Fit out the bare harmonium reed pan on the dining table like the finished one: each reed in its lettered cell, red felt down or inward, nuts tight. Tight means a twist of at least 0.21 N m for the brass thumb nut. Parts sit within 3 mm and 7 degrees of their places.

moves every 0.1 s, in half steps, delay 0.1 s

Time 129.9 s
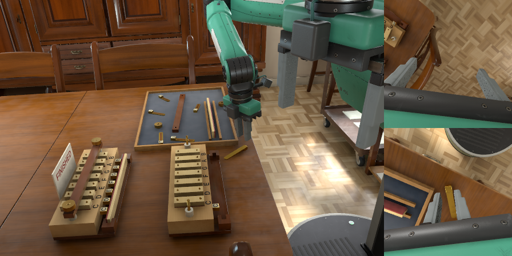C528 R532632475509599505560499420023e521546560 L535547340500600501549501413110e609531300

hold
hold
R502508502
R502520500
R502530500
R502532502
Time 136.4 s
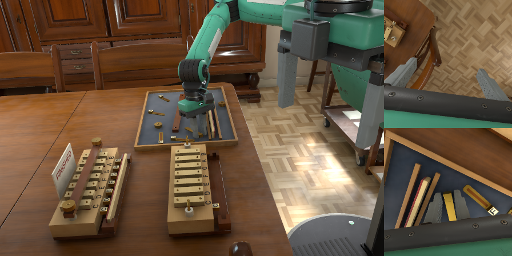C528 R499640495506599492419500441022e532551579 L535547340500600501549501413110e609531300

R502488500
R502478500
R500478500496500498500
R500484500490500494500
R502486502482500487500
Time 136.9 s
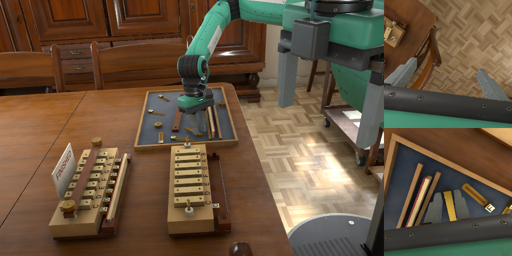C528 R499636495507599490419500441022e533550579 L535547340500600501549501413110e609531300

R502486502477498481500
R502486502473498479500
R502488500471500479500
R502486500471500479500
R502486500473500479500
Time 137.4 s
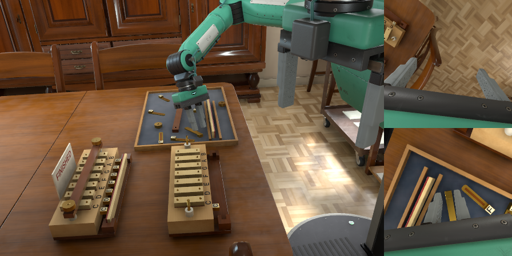C528 R499633495524591467420500440022e537555585 L535547340500600501549501413110e609531300

R502486502473500479500
R500484502471500479500
R500484502471500481500e504522502
R500486502473500481500e502520500
R502490502478498485500e496516496
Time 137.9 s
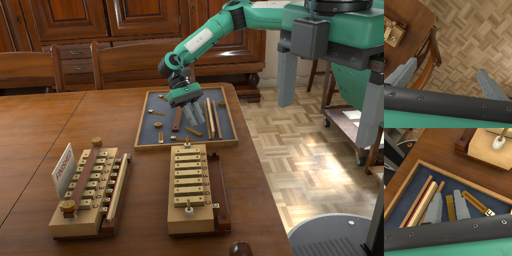C528 R499628495541571443420499440022e541562588 L535547341500600501549501413110e610531299

R502494500486498490500e494516494
R500494500492500492500
R502498500494500496500
hold
hold
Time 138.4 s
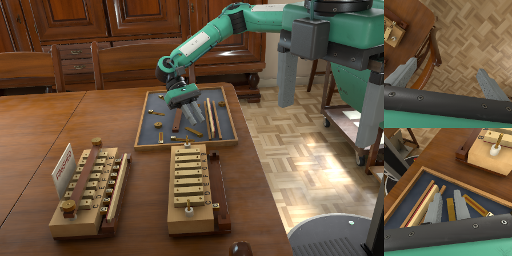C528 R499628495546564438420499440022e540565588 L535547341500600501549501413110e609532300

hold
R502510500500502498500
R504522500
R504530500500502500500
R502532500500502500500
R502530500
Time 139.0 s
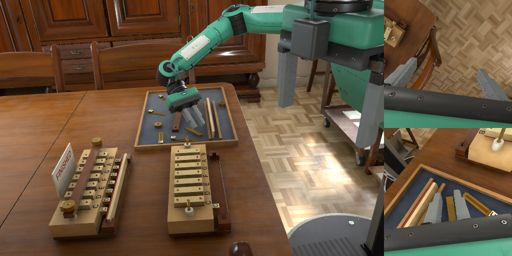C528 R499633495546563437419500441022e540568587 L535547340500600501549501413110e609532300

R502524500
R500514500
R502508500
hold
hold
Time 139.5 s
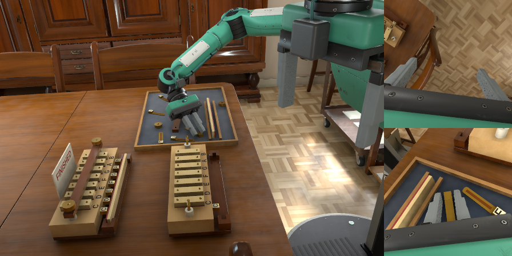C528 R499638495546563437419500441022e540570586 L535547340500600501549501413110e609532300

R500498502502500500478
hold
R502498500
hold
R502496500
R502490502502500502500
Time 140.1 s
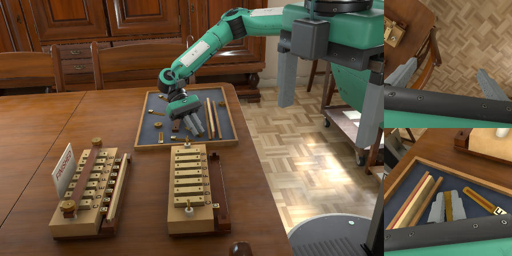C528 R499638495546564438419501441013e540569586 L535547340500600501549501413110e609532300

R502482502508498506500
R502482504516492515500
R502488506523488521500e488466492
R502492506529488523500e486460490
R502496508529488523500e486464488
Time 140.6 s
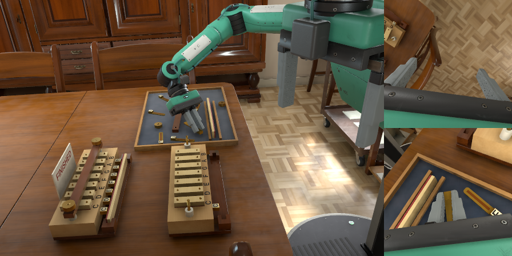C528 R499635496542574448422500437013e539564586 L535547341500600501549501413110e609531300

R500498508527488525500
R498498508527488525500
R500498508527488525500
R500496506525488527500
R500496508525488527500
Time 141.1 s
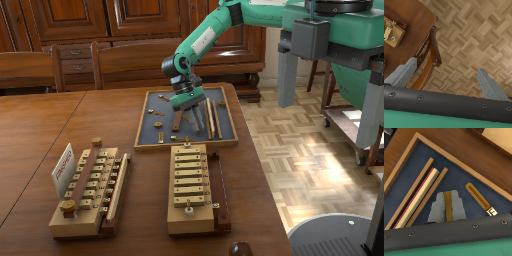C528 R499635498527593474430501429013e536556584 L535547340500600501549501413110e610531299

R498496508525488527500
R498496508523488529500
R498496506523488529500e489472484
R498494506523488529500
R496492506523488529500
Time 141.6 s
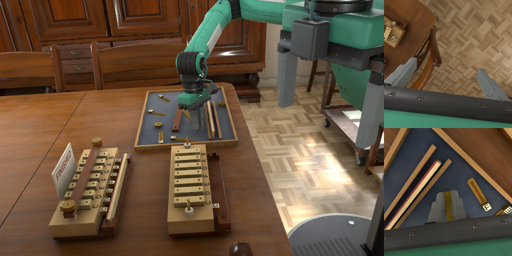C528 R498635500501600500440500420013e533548579 L535548340500600501549501413110e609532300

R498492506521488531500
R498492506521488531500
R496494504519488531500
R496492504519488533500
R498492504519488533500
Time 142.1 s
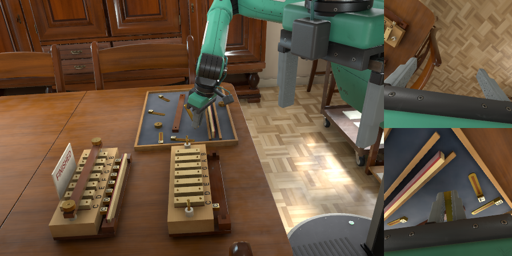C528 R496633501471594518449501414013e530544575 L535547340500600501549501413110e609531300

R496490504517488533500
R496490504517490533500
R498490502515490533500
R498492502511490526500e487498478
R500496502509492520500
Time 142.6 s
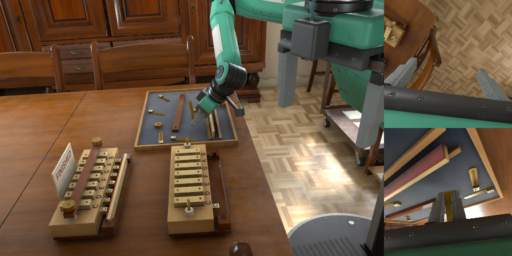C528 R495631502443578526458500409013e526544569 L535547340500600501549501413110e609531300

R500496502506496514500
R500498502504498508500
hold
hold
hold
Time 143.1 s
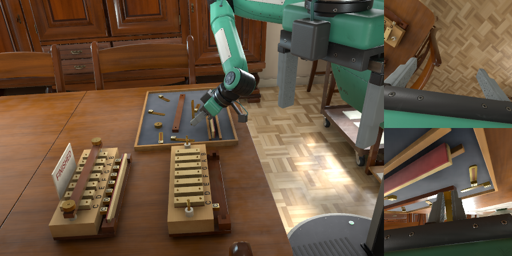C528 R494630502435571528461501408013e525544567 L535547340500600501549501413110e609531300

R502508502
R502518502
R502526502
R502526502
R502522502
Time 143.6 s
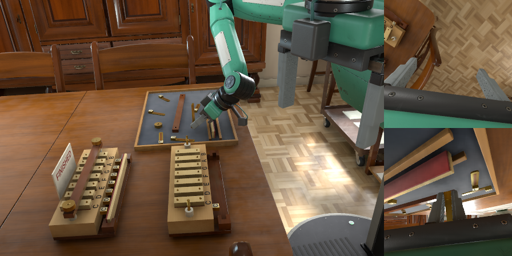C528 R494634502435571528461501408013e524547566 L535547340500600501549501413110e609531300

R502516502
R500510502
R500506502
hold
hold
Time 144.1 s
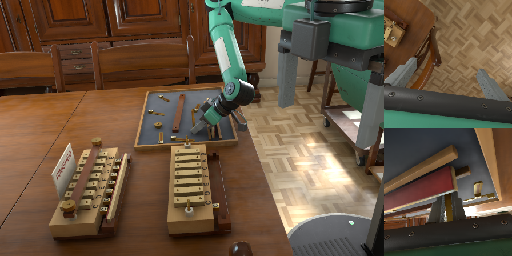C528 R494638502435571528461501408013e524549565 L535547340500600501549501413110e609531300

R502500500500498500500
hold
R502500500500500500510
R502500502500500500509
hold
hold
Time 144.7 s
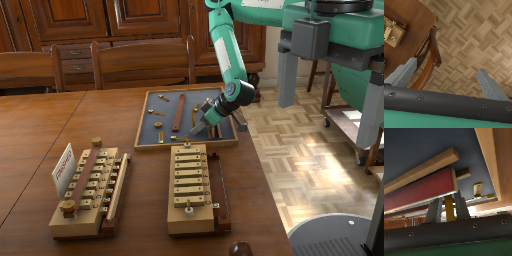C528 R494638502435571528462501408022e523550565 L535548340500600501549501413110e609531300

R502492500
R502478500
R502464502
R502454502
R502450502
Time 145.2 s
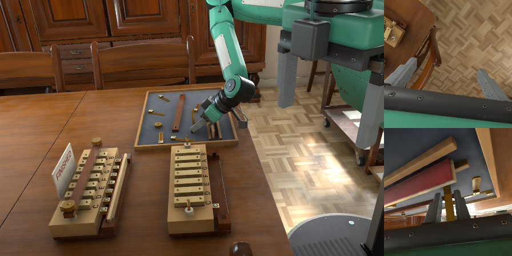C528 R494633502435571527462501408022e525546567 L535547340500600501549501413110e609531300

R500448502
R500448502
R502448500e510466504
R502456502
R502468502498500496500
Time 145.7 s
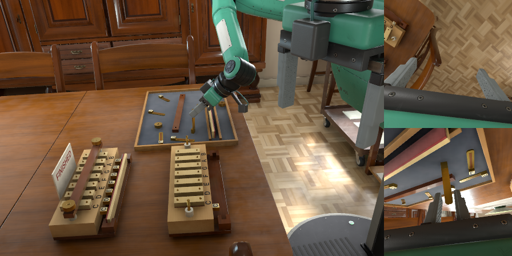C528 R494621502435571527462501408022e528539570 L535547340500600501549501413110e609531300

R500482502494500488500
R498492502491500476500
R500498504489500468500
R500500502485500465500
R500502502485500465500
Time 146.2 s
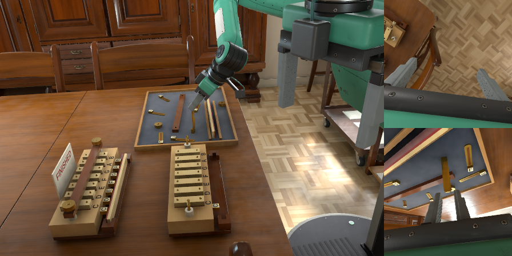C528 R494616502448582523462501408022e532535575 L535547340500600501549501413110e609531300

R500502502485500465500
R500502502485500465500
R500502502485500463500
R502500500485500463500
R502500500485502465500
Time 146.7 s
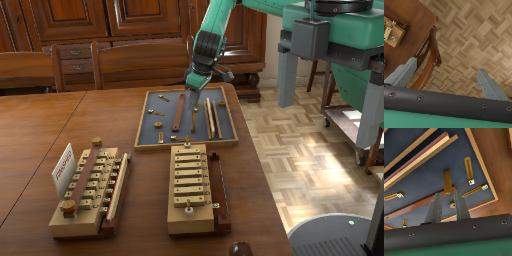C528 R494617503481598509462501407022e536537581 L535547340500600501549501413110e609531300

R502500502485502465500
R500500502485500463500
R500498502485500463500
R502498500485500465500e490512492
R502496502485500465500
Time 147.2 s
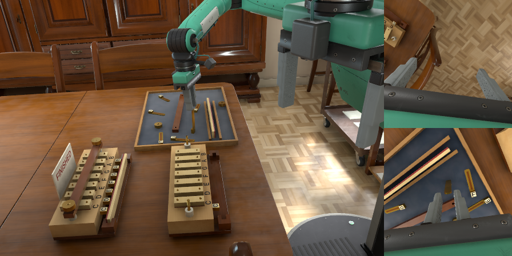C528 R493617503515599495462501408022e535541581 L535547340500600501549501413110e609531300

R502496502485500465500
R502496500485500465500
R500496500485500465500
R500498502485500463500
R500498502485500463500
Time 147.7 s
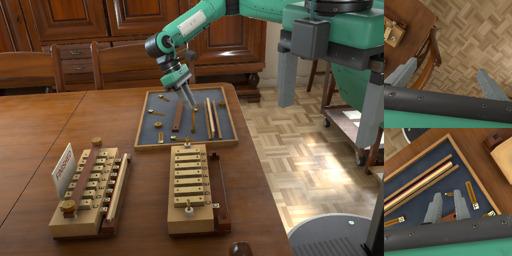C528 R493617502543589482462500408022e532546578 L535547340500600501549501413110e609531300

R500504502487500468500
R500510502489500474500
R502522500493500482500
R502534500496500492500e489522484
R502540502e490518488
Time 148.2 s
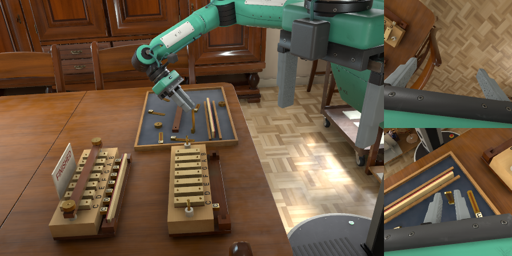C528 R493620503566570473462500408022e527555572 L535547340500600501549501413110e610531300

R502536502e492512490
R502528500
R502516500
R502506500
hold
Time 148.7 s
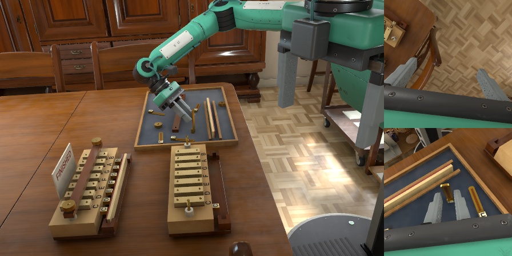C528 R493628503566570473462500408022e527557571 L535547340500600501549501413110e609531300

hold
R502510502500498500500
R502522502500496500500
R500532500500494500500
R500534500
